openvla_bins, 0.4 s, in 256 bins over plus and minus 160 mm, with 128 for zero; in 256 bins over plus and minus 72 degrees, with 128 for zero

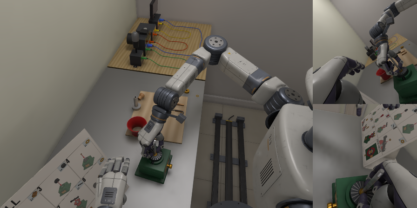R -8 191 845, 17 82 54, -80 43 -41, 5, tips 17 32 107, 18 59 108, 6 44 65, -10 42 58, -22 41 52. L -96 228 656, 4 15 99, -5 99 -15, 96, tips 15 12 123, 21 -106 124, 4 -106 125, -13 -107 122, -28 -104 102. Base. Camera 835, 0 -69 -72

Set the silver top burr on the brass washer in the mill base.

116 103 125 128 128 128 40 128 125 127 128 133 128 128 128 133 128 126 133 127 128 131 128 128 128 128 128 128 255 128 128 128 128 128 128 128 128 128 128 128 128 128 128 128 128 128 128
